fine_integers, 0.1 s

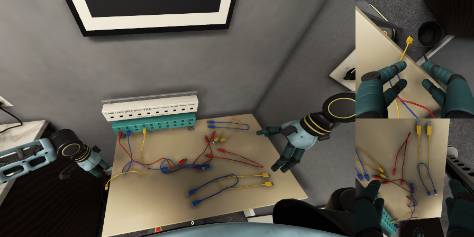R 282 -371 1021, 5 26 -97, -98 19 0, 112, tips 18 -66 131, 19 66 131, -19 66 131, -19 -66 131. L 384 284 868, 2 -1 -100, 71 70 0, 27, tips 19 22 131, 19 -22 131, -19 -22 131, -19 22 131. Base. Camera 127 -13 1449, 63 -11 -77, -17 -99 0
28166,-37079,102124,-18689,22552,2524,11170,1846,-6604,13101,1857,6604,13124,-1857,6622,13135,-1857,-6611,13127,38414,28428,86770,12099,28802,-45,2731,1871,2174,13119,1857,-2177,13085,-1857,-2211,13106,-1857,2164,13128,0,0,0

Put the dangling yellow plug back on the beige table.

28169,-37082,102123,-18691,22554,2514,11170,1848,-6568,13122,1857,6594,13145,-1857,6622,13154,-1857,-6601,13135,34552,30690,83967,16679,26661,-32,2664,1872,2195,13144,1857,-2179,13081,-1857,-2180,13099,-1857,2242,13106,-2,1,3
